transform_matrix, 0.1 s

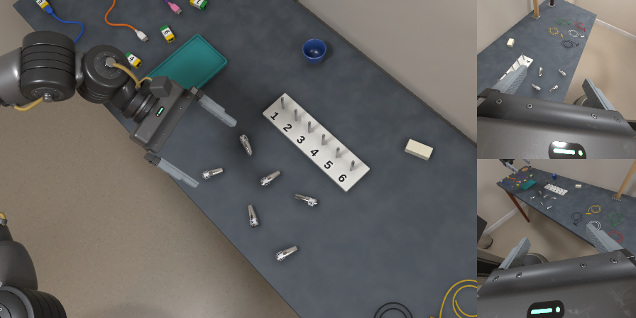R 497 -35 323, -4 86 -50, 100 8 5, 110. L 289 554 253, 74 -38 -56, -48 -88 -3, 110. Camera 444 253 1038, -13 34 -93, 99 5 -12
right matrix: -0.080 0.996 -0.042 0.497 0.499 0.076 0.864 -0.035 0.863 0.048 -0.503 0.323; gripper: 0.110
left matrix: 0.478 -0.477 0.737 0.289 -0.285 -0.878 -0.384 0.554 0.831 -0.026 -0.556 0.253; gripper: 0.110

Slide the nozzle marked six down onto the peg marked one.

left gripper: 0.106
